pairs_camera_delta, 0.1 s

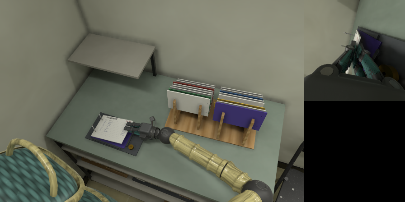R -128 144 1348, -88 -14 45, 27 62 73, 3. Base. Camera 1213, -11 -58 -80

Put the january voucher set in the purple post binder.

position x=-1 y=+0 z=+0 rotation rx=+0.1 ry=+0.0 rz=+0.0 grip=+15
